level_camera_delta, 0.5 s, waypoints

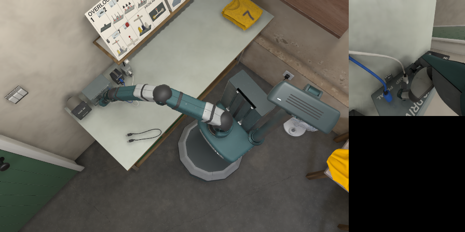R -481 1541 635, -28 64 71, -63 44 -64, 14, tips 18 26 108, 18 65 108, 7 45 65. Base. Camera 1583, -2 95 31, 100 2 0

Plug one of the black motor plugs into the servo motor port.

R501491494500500500501t499501499i500503500m500499509 B500500500
